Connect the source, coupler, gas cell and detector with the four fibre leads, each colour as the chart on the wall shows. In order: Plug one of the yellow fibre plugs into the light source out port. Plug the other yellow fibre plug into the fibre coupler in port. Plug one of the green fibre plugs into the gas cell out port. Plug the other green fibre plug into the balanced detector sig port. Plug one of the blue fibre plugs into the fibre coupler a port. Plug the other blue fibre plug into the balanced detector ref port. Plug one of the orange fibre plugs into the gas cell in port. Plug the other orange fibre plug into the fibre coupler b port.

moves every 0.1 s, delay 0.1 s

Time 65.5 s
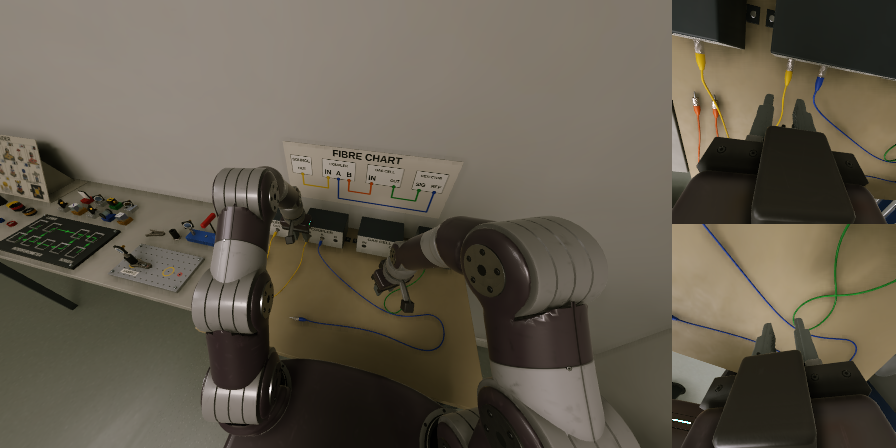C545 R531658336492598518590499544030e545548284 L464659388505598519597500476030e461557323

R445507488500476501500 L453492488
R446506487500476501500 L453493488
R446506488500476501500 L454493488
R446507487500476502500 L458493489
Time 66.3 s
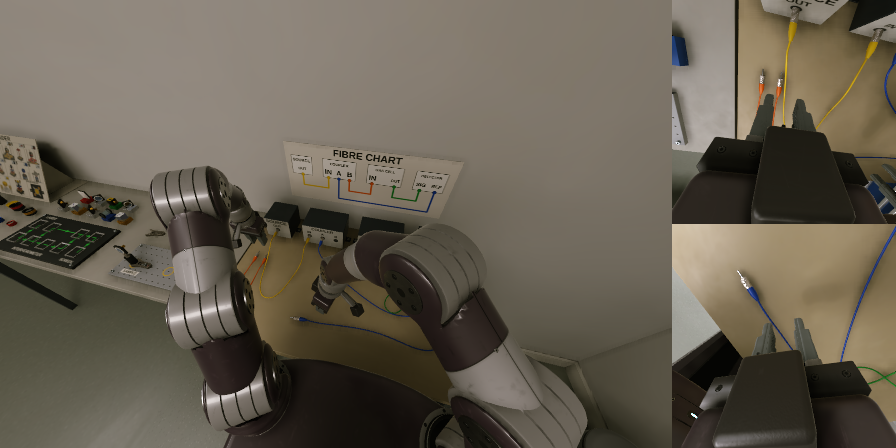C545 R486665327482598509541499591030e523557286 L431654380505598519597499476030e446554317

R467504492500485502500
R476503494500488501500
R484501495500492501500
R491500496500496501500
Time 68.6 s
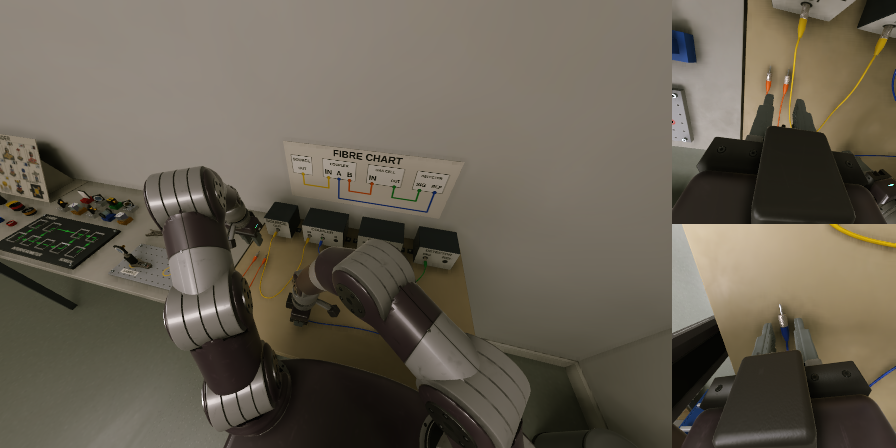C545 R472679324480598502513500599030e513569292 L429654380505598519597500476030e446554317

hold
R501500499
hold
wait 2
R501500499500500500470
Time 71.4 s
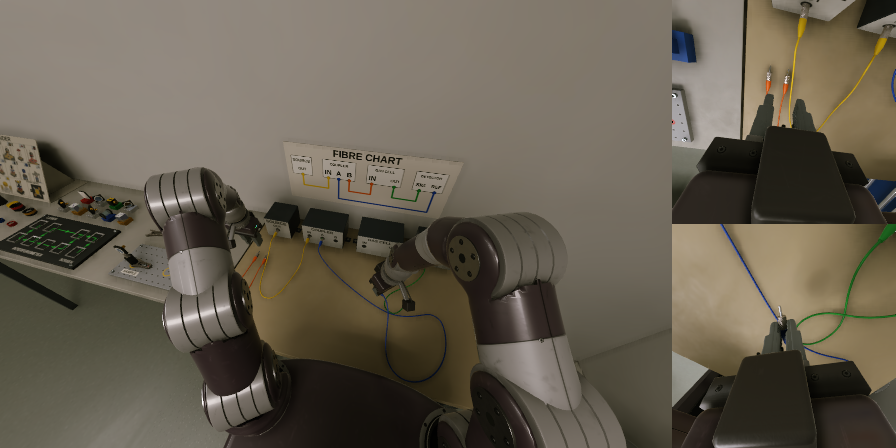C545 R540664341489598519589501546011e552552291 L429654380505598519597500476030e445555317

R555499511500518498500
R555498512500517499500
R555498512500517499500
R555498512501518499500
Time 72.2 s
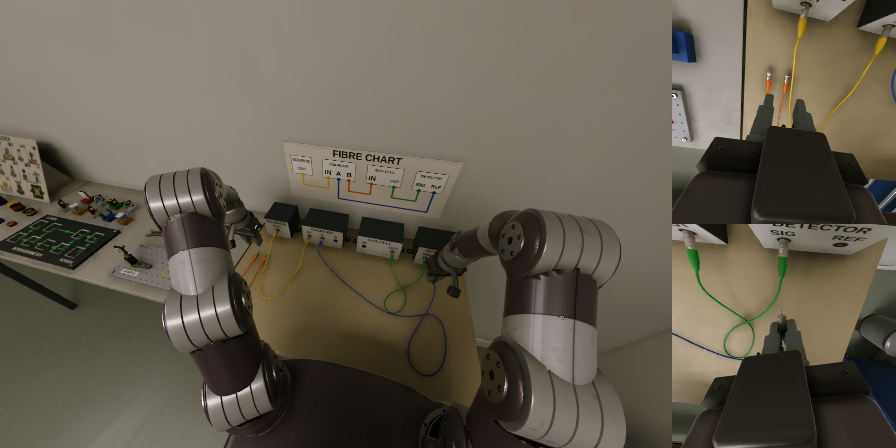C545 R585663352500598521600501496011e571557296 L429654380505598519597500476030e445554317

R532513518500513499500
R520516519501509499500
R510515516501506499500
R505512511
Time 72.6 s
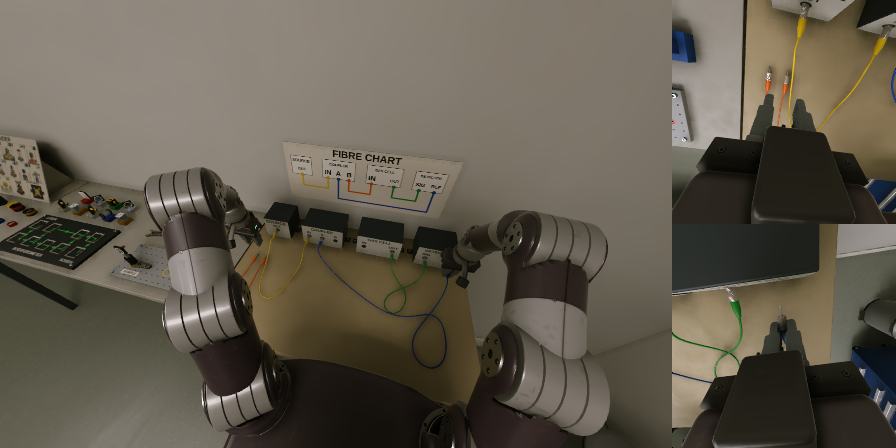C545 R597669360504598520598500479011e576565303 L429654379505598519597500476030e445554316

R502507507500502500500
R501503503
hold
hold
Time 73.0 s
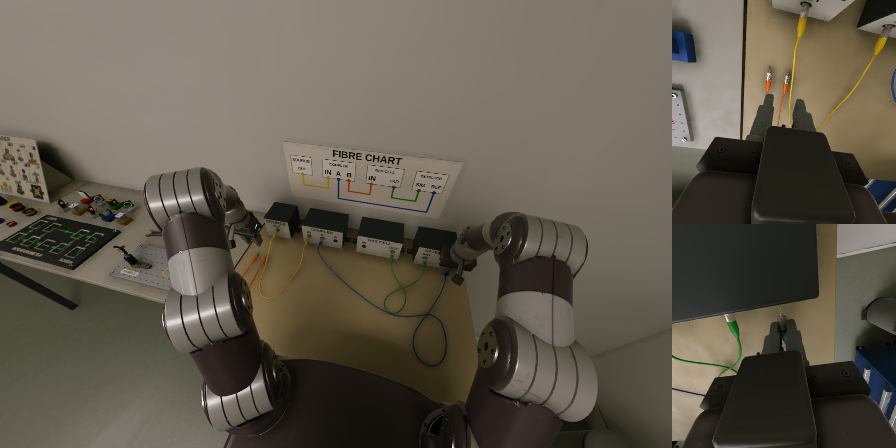C545 R598671363505598520597500477011e577567305 L429654379505598519597500476030e445554316

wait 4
R501499500501500500500
R502499501502501500500
R502499502
R501499503
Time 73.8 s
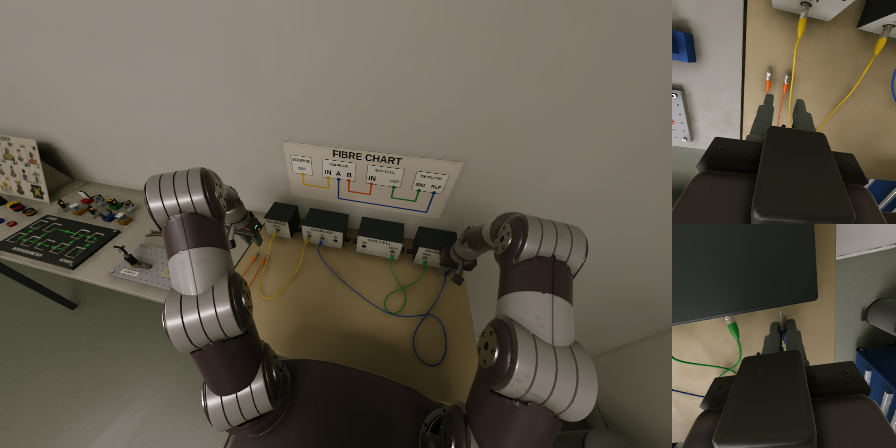C545 R598671363505598521597500476011e577568305 L429654379505598519597500476030e445554317

R501499504
R501500504
R502499505
R502499505
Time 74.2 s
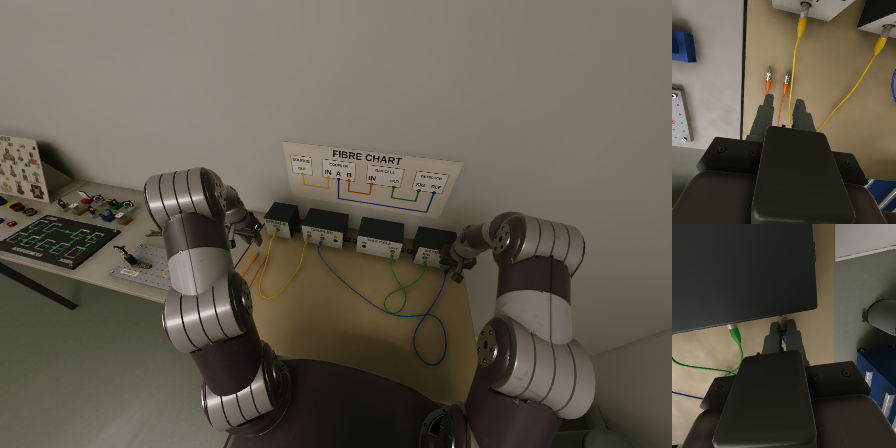C545 R599672365505598521597500476011e577569306 L429654380505598519597500476030e445554317

hold
R501500503
hold
hold
R503500508501500499500
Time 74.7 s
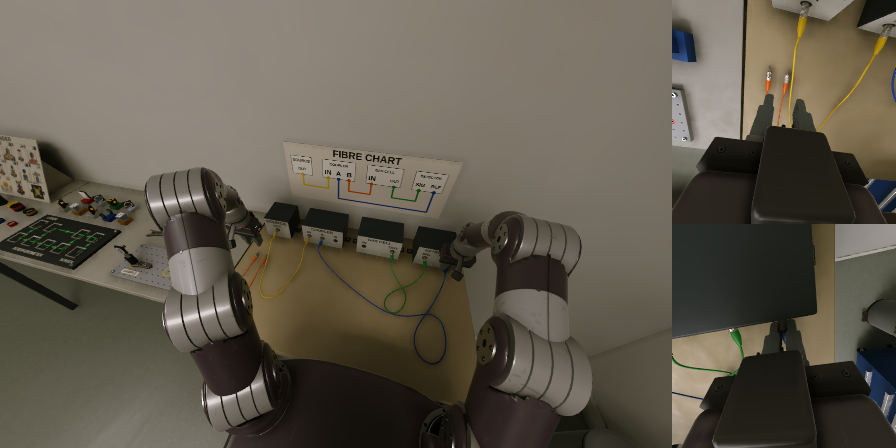C545 R599671367505598521597500476011e578569307 L429654380505598519597500476030e445555317

R504500514502500499500
R504500516
R505499519
hold
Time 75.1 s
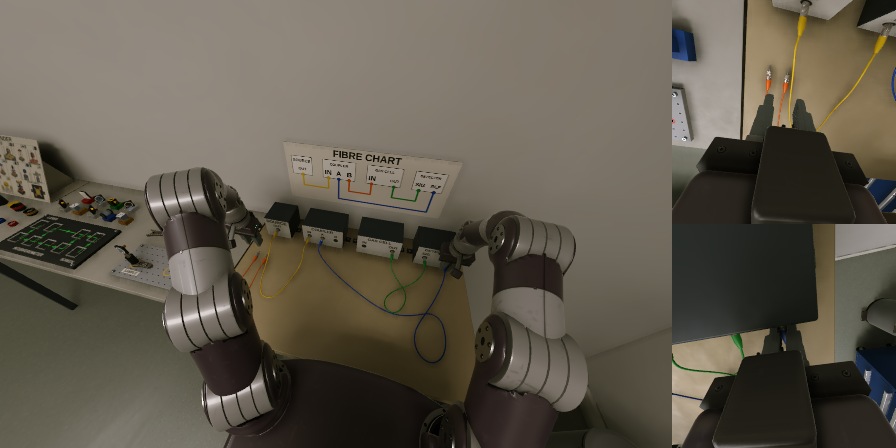C545 R600671369505598519597500476011e578572311 L429653380505598519597500476030e445555319

R505499518
hold
hold
R505499517
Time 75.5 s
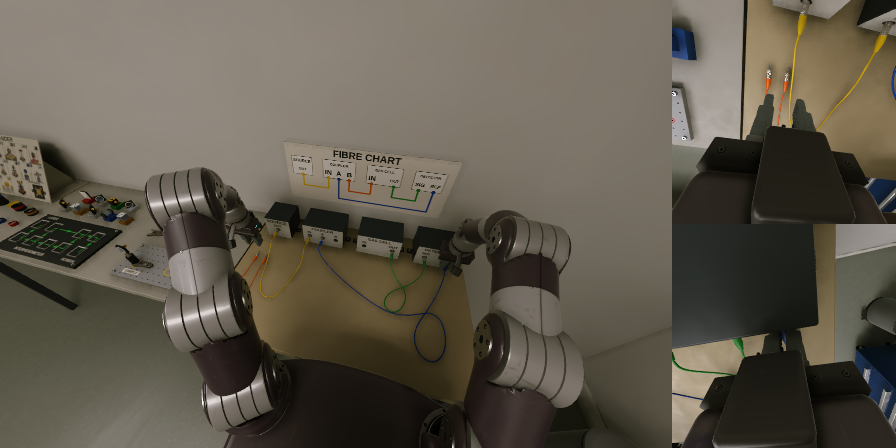C545 R600671370505598518597500476011e578572311 L429653381505598519597500476030e445555319

R505499518
R505499518
hold
hold
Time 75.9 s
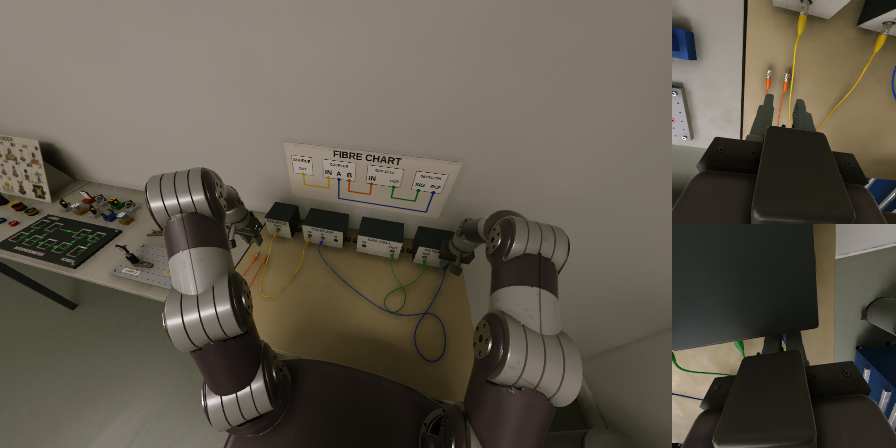C545 R600671371504598518597500476011e579573312 L429653381505598519597500476030e445555319

hold
R502499507504500499500
R501499500
R500499498
hold
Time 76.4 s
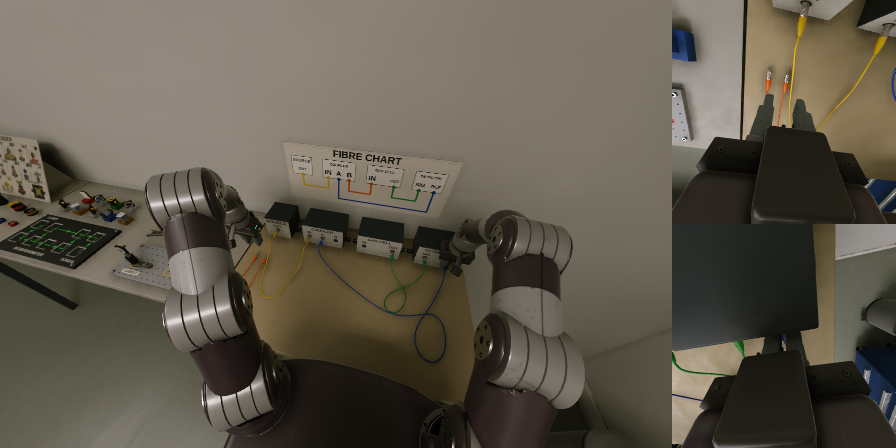C545 R599671368505598520597500476011e578570308 L429654380505598519597500476030e445555317

R500499499501500500500
hold
hold
hold
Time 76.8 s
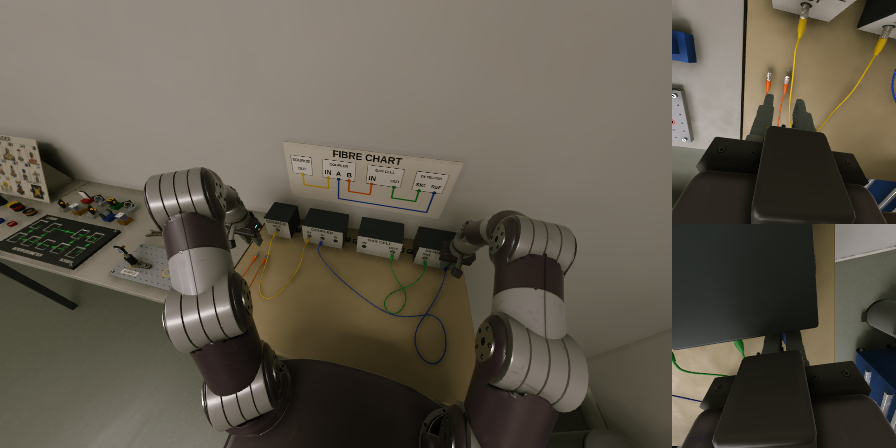C545 R599671368505598520597500476011e578570308 L429654379505598519597500476030e445554316

hold
R500498498
R499498497
hold
hold
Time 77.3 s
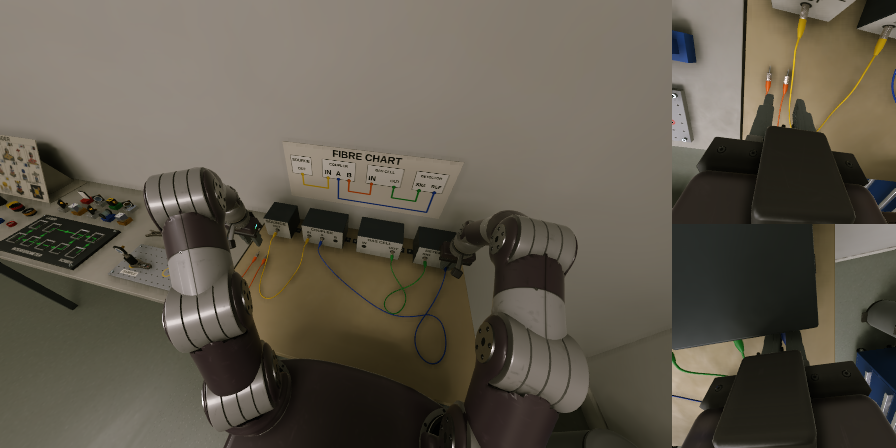C545 R599671368505598520597500476011e577570307 L429654379505598519597500476030e445554316

hold
R499498497500500500519 L499506501
R499497497 L499513505
R499489495 L499520509
R499480493 L499523512501499500500
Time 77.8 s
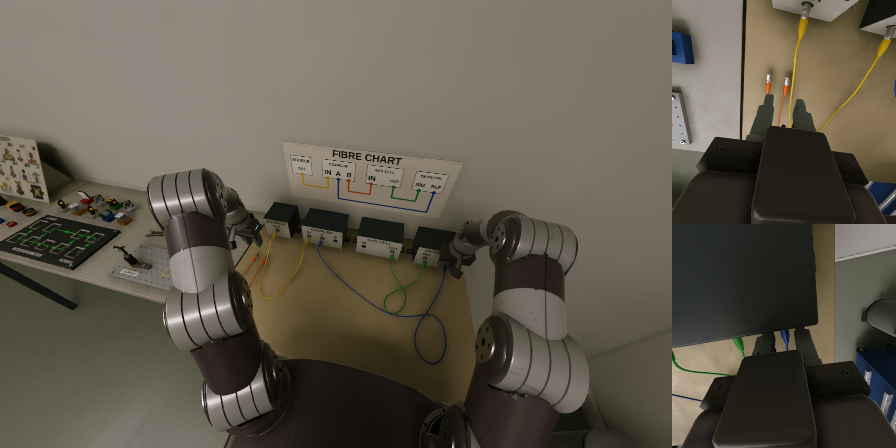C545 R599671368505598520597500476030e577569307 L429658381505598519597500476030e444558320

R497473485 L499523511
R495469475 L499519508501500500500
R492473465 L499512505
R490478458 L499508503501500500500
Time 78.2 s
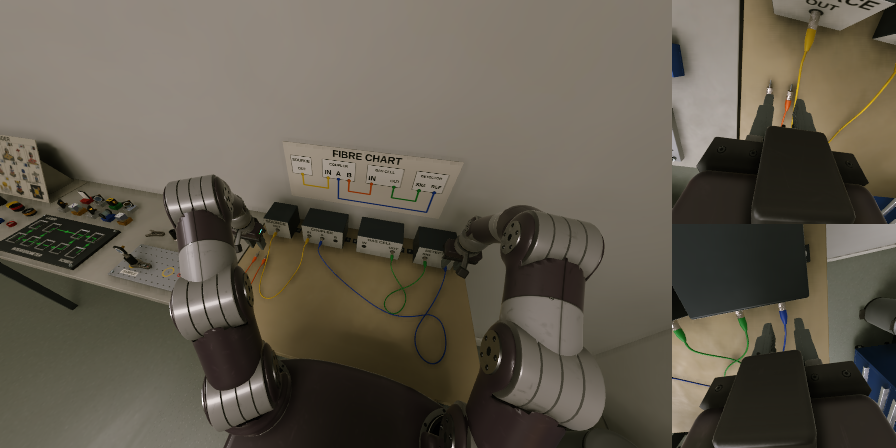C545 R597659360505598521597500476030e574558296 L428667385505598519597500477030e442564325

R490484459
R492487463
R494491471
R495493478 L501500499
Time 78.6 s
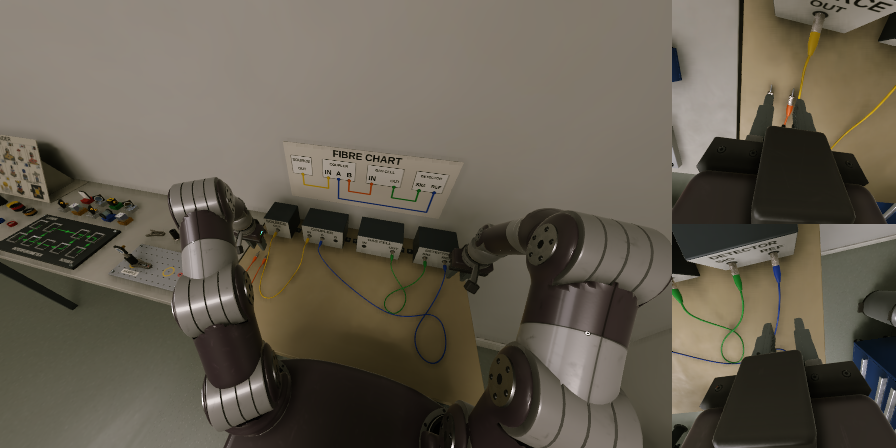C545 R594653344505598521597500476030e571549285 L428669387505598520597500477030e442565327

R497496487
hold
hold
hold
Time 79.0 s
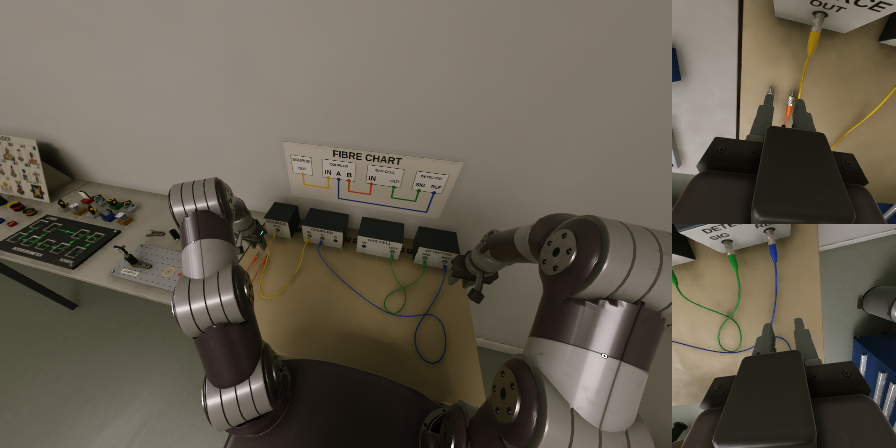C545 R593652340505598521597500476030e570548283 L428669387505598520597500477030e442565327

hold
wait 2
R500500500
hold
hold
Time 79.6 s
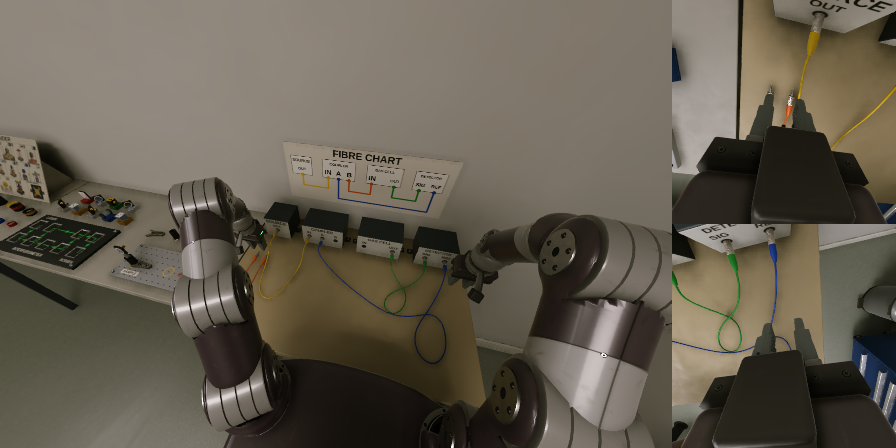C545 R592652340505598520597500476030e570548283 L428669387505598520597500477030e442565327

hold
L498507499
L496516499
L497521499
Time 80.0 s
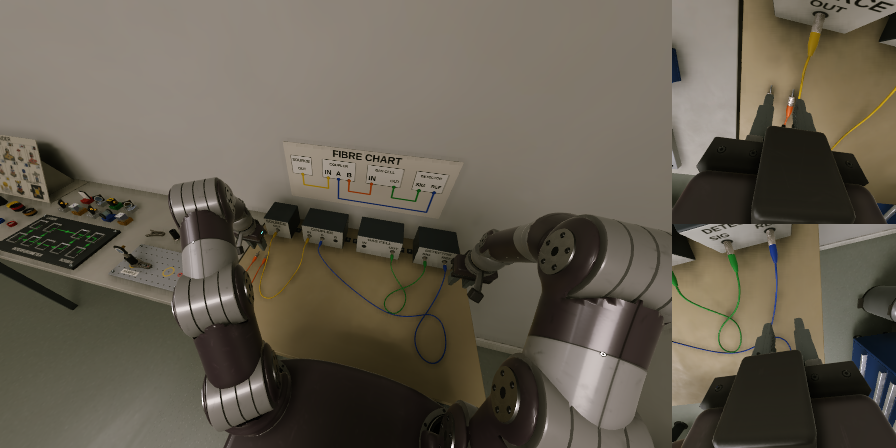C545 R592652340505598520597500476030e570548283 L427671387505598520597500477030e441567328

L498519499501500500500
Re500501501 L500513498e497505507
R501499498 L502506497
L505502494
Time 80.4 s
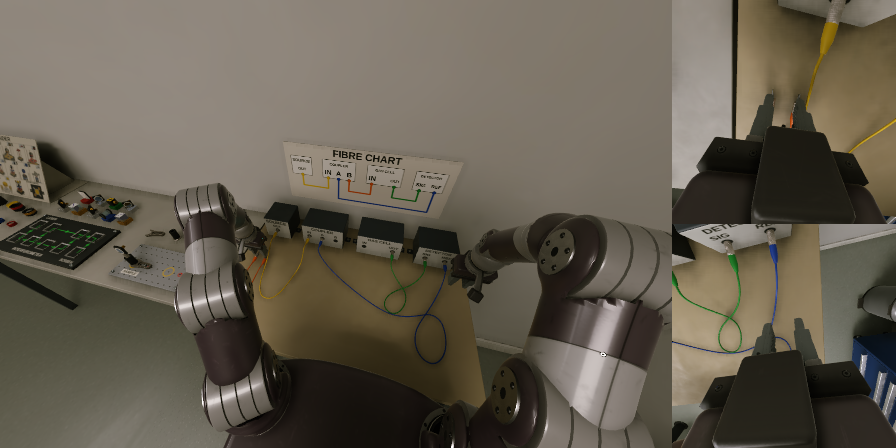C545 R592653340505598520597500476030e570549283 L427679386505598520597500477030e440571330

L508500490
L509499489
L508500490
L506505491
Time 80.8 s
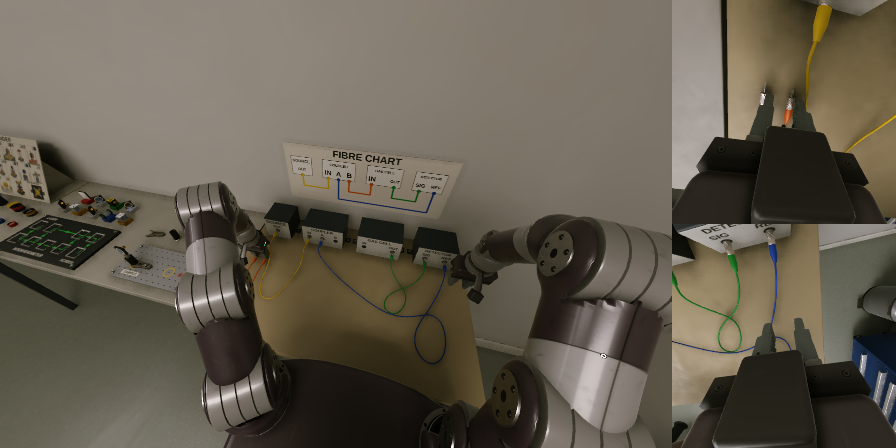C545 R593653340505598520597500476030e570549283 L430680383505598521597500477030e441569329

L503507495
L502507498
L501505499
R500499499
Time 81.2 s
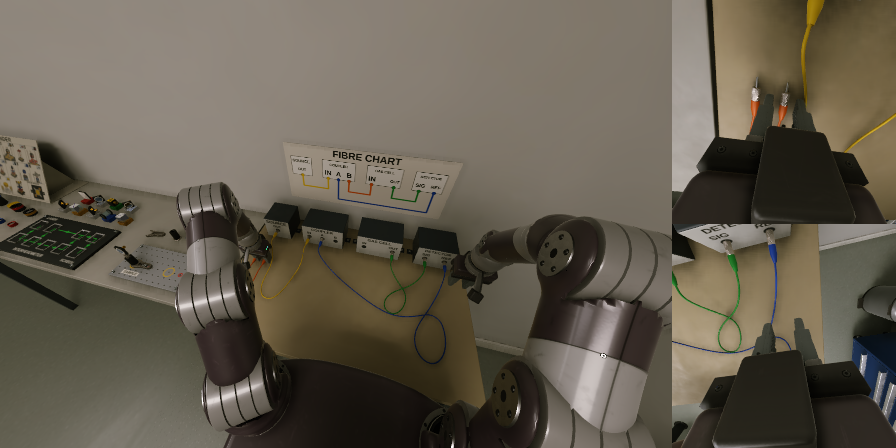C545 R593653340505598520597500476030e570549283 L431683381505598521597500477030e442570330

hold
hold
L500500499
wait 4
L500499499500500500470
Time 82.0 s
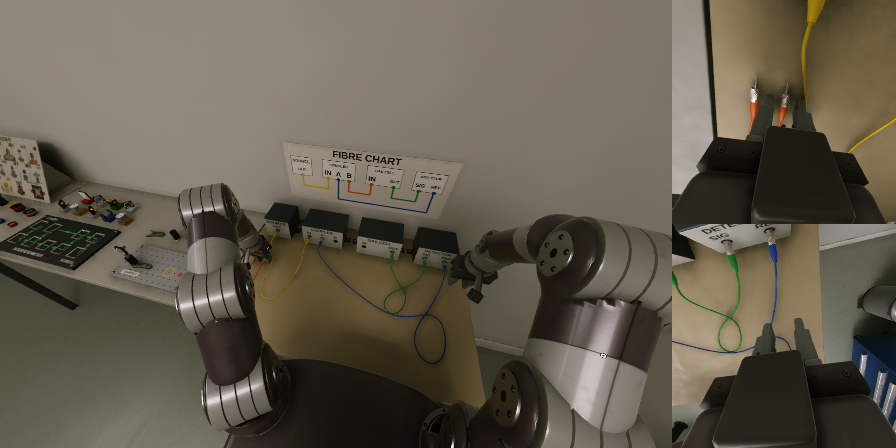C545 R593653340505598520597500476030e570549283 L431683381505598520597500477030e441571330

hold
hold
hold
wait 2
L503489499
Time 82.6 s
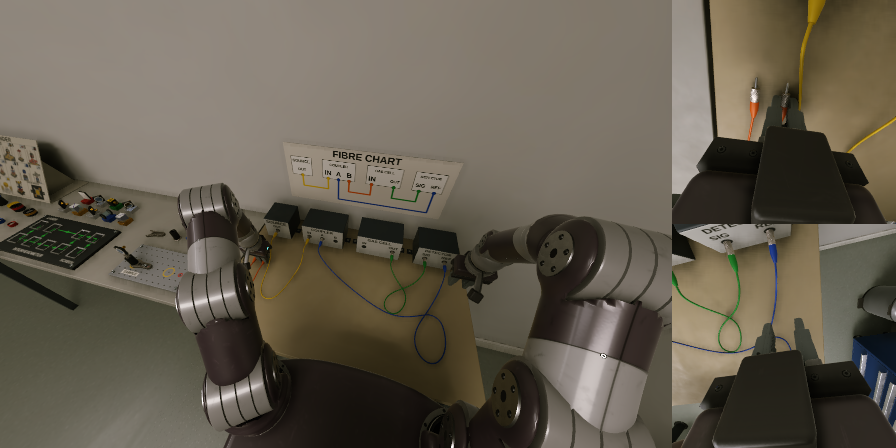C545 R593653340505598520597500476030e570549283 L431683381505598520597500477011e441571330

L508479499
L516469498
L524466496
L537471496
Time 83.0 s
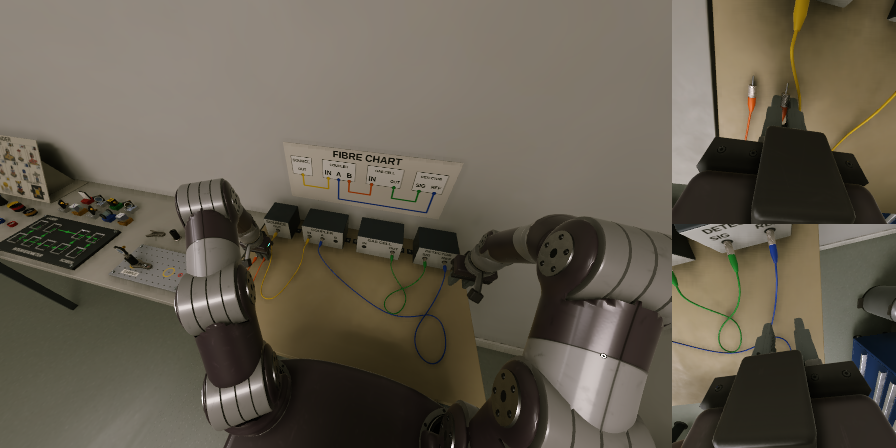C545 R593653340505598520597500476030e570549283 L436674381505598521597500477011e447562325

L547482495
L553491494
L555495493
L555497493
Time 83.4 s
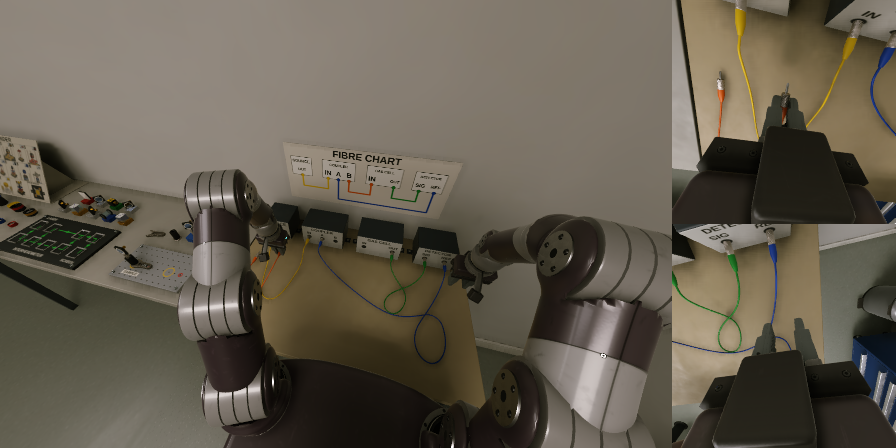C545 R592653340505598520597500476030e570549283 L455667379504598520597501477011e458557322

L555497492501500499500
L555498492
L555498493
L556497493500501499500
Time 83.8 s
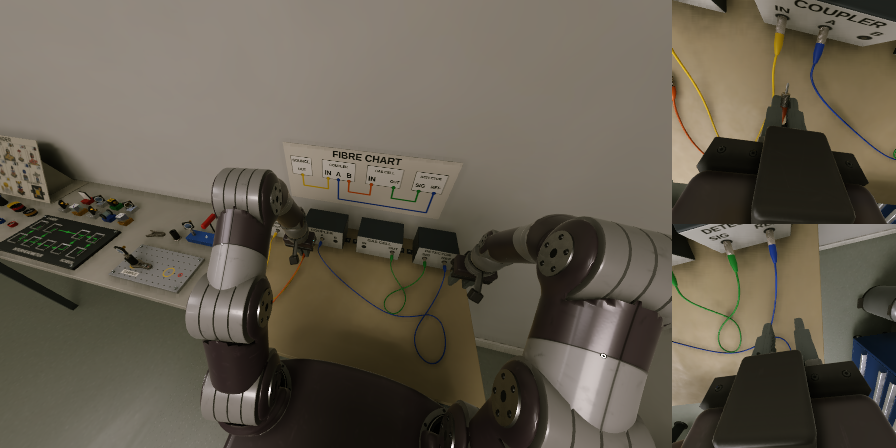C545 R592653340505598520597500476030e569549283 L478667377504598521597501477011e471556320

L557497493
L555497493
L555498493
L555498493
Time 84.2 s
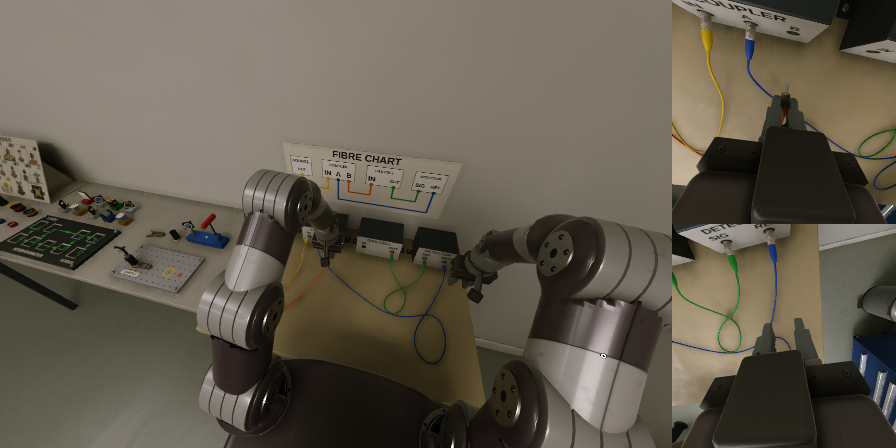C545 R592653340505598520597500476030e569549283 L501666374504598521597501477011e483557318

L553499495500500498500
L545505501
L534512508
L521516514
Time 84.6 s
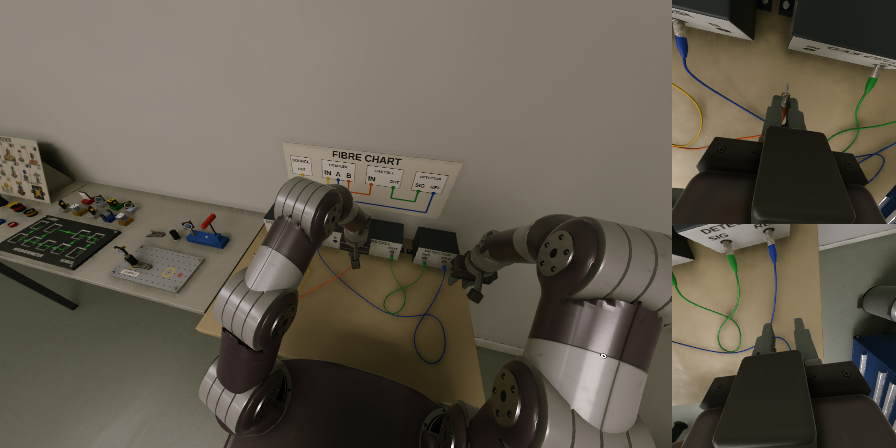C545 R592653340505598520597500476030e569549283 L521667374504598521597501477011e493563320

L511516515
L504512512
L501507508
L500502503
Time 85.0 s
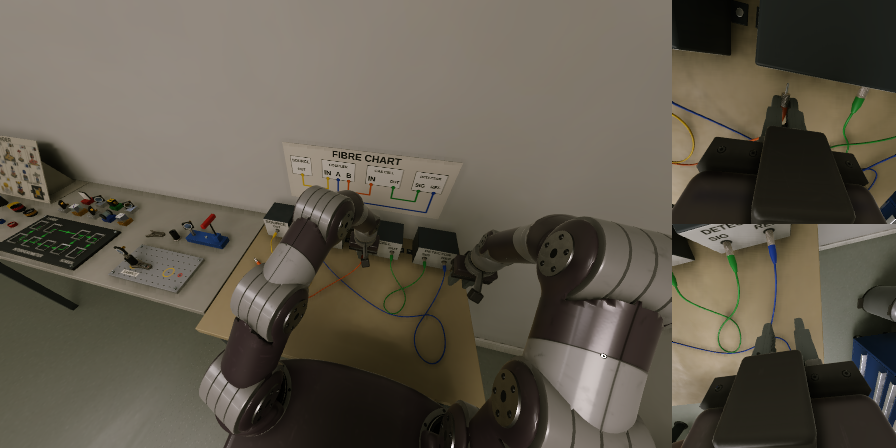C545 R592653340505598520597500476030e569549283 L525673379505598521597500477011e495569324

hold
L499500500
L499500500
hold
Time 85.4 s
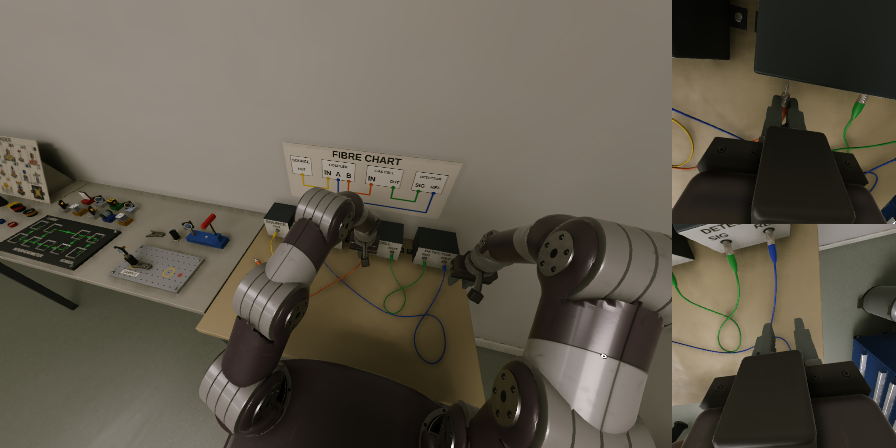C545 R592653340505598520597500476030e569549283 L525674380505598521597500477011e495570325

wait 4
L498499499
hold
hold
hold
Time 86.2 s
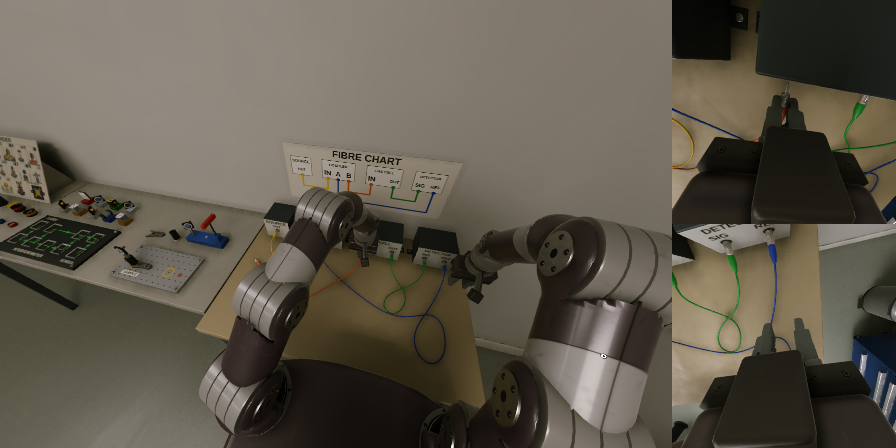C545 R592653340505598520597500476030e569549283 L525674380505598521597500477011e495569324

L498499501
L497499502499500500500
L498499503
L499499504
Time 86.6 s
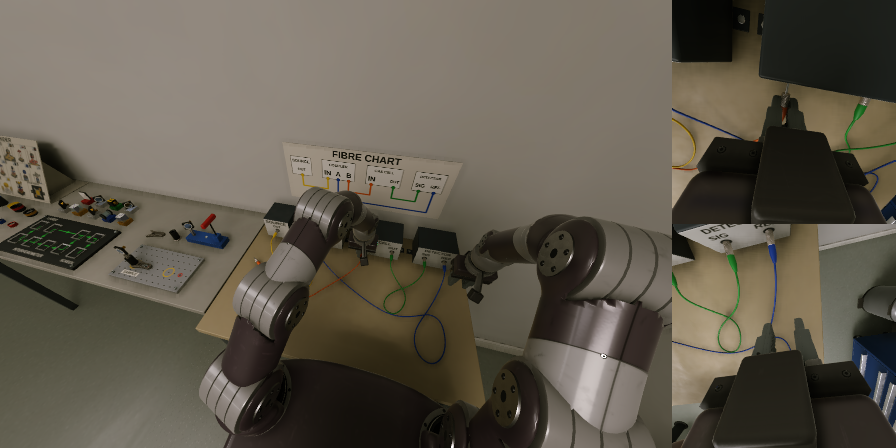C545 R592653340505598520597500476030e569549283 L525674381505598520597500477011e495570325

L500499504
L501499504
L501499505
L501499505
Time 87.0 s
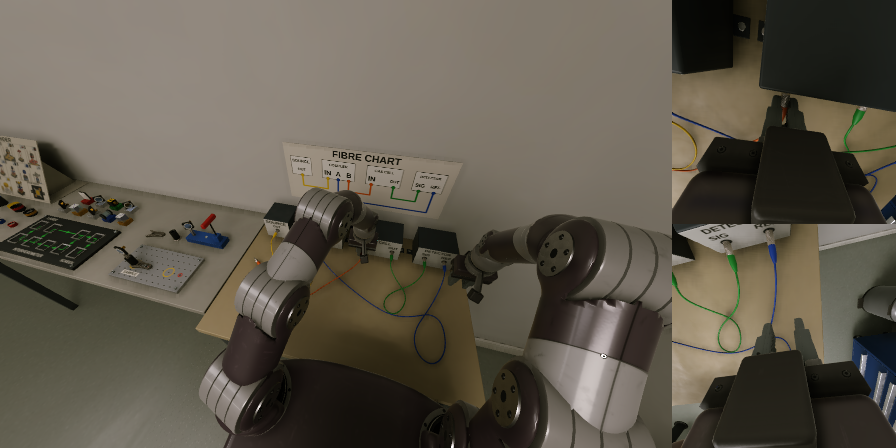C545 R592653340505598520597500476030e569549283 L525674383505598520597500477011e495571326

hold
hold
hold
hold
L501500508
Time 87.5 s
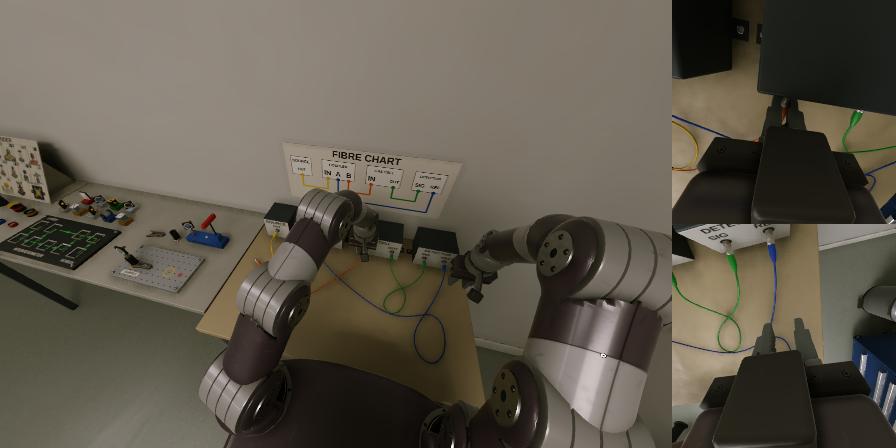C545 R592653341505598520597500476030e569549284 L525674384505598520597500476011e495572327

L502500514502500500500
L503500515
L503500517
L503500515
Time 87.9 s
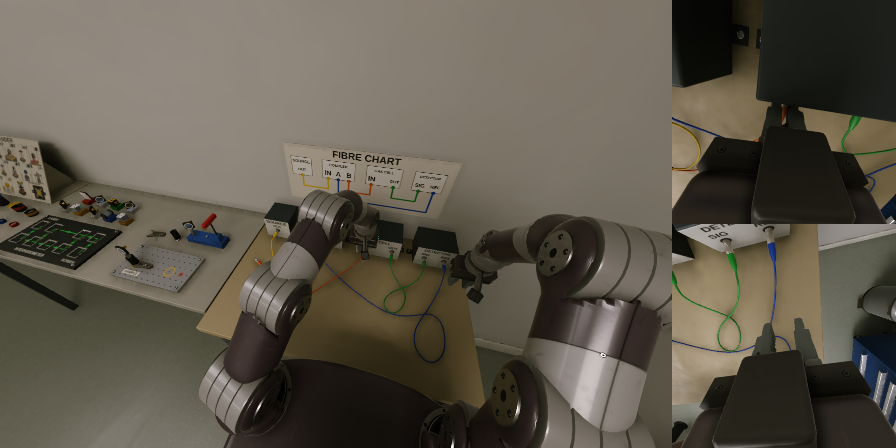C545 R592652341505598521597500476030e570549285 L526674387504598519597500476011e496575330

hold
hold
hold
L500500506502499499500
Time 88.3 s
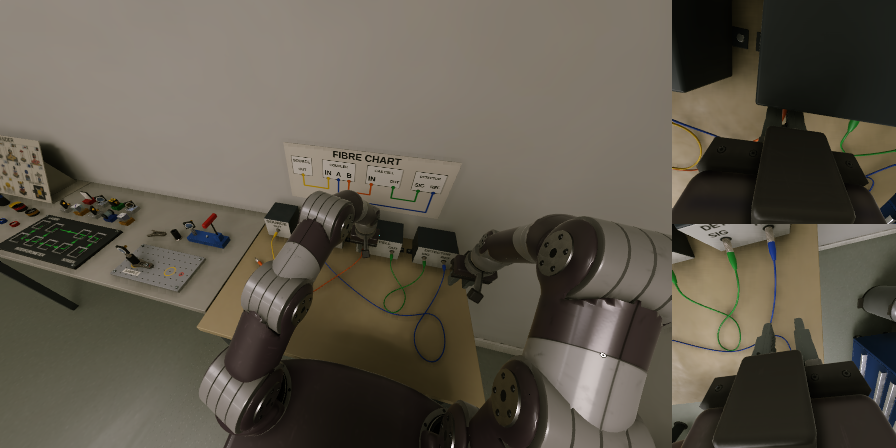C545 R593652341505598521597500476030e570549285 L527674388504598519597500476011e496575331

L499499500
L498499498
L499499498501500500500
L499499499
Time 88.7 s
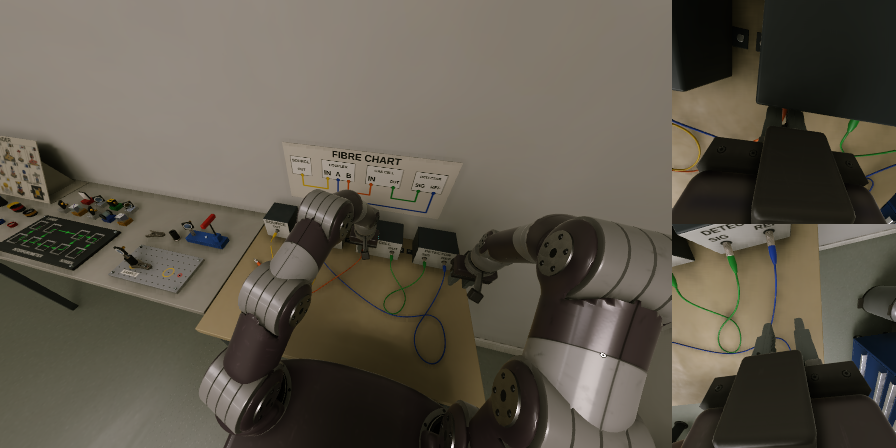C545 R592653340505598520597500476030e569549283 L526674385505598520597500477011e495573327

hold
L499499499500500500519
hold
hold
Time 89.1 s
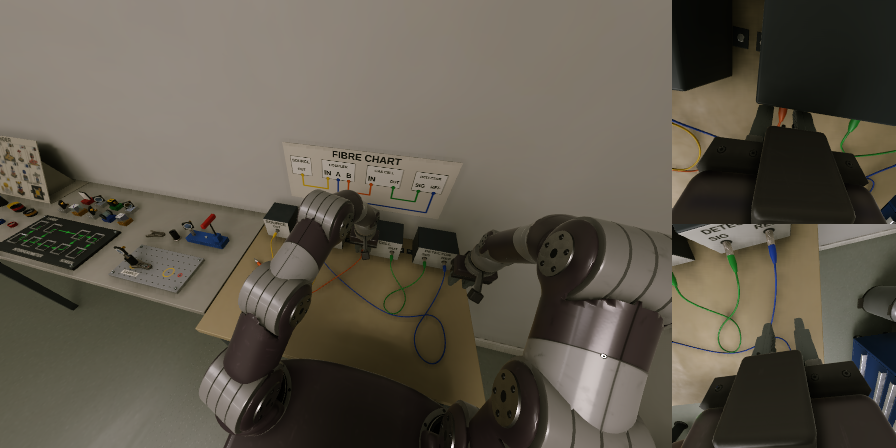C545 R592653340505598520597500476030e569549283 L526674386505598520597500477030e496573328

L499499499
L499497499
L497488496
L493478493500499500500
L480475491500495500500
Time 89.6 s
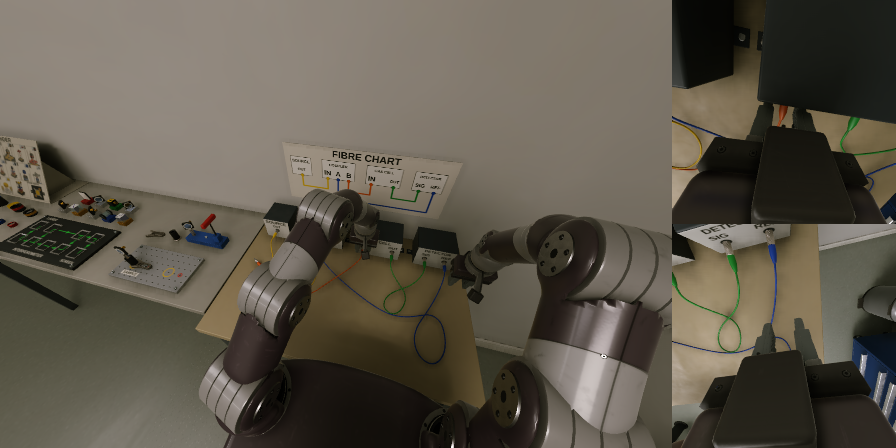C545 R592653340505598520597500476030e569549283 L525671385505598520597500477030e494569325

L466477491500491500500
L453487493500488500500
L444495496500486500500
L441500497499485500500
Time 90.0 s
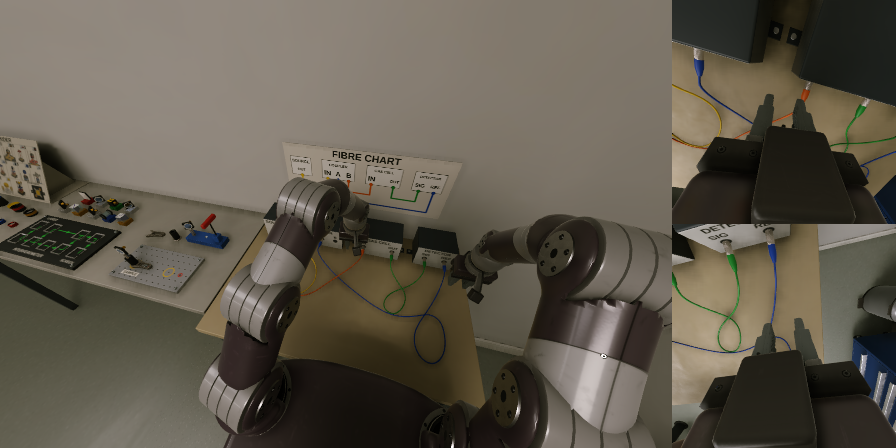C545 R592653340505598520597500476030e569549283 L510663382502598521600500490030e485561322

L442501496499485500500
L441501496500485501500
L441501496500485501500
L441501496500484501500
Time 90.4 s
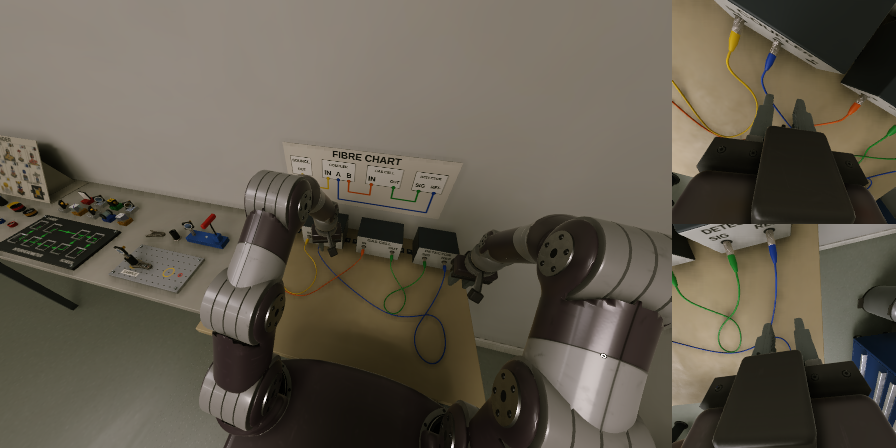C545 R592653340505598520597500476030e569549283 L486664381498598521599499512030e474557321

L441501496500484501500
L442501496500485501500
L441501496500485501500
L442501496500485501500
